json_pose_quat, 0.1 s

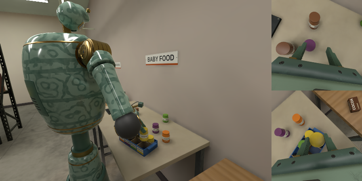R 256 -280 1006, 37 -43 -82, -76 -65 0, 46. L 513 146 960, 55 -12 -83, -20 -98 1, 65. Base. Camera -264 -731 1388, 71 68 -21, 68 -73 -5
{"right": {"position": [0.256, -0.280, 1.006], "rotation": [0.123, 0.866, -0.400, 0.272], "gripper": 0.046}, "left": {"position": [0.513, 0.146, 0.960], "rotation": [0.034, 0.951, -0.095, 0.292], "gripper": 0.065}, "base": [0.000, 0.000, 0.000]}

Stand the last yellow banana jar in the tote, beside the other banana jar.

{"right": {"position": [0.254, -0.279, 1.003], "rotation": [0.123, 0.867, -0.400, 0.270], "gripper": 0.036}, "left": {"position": [0.525, 0.169, 0.952], "rotation": [0.027, 0.952, -0.070, 0.297]}}
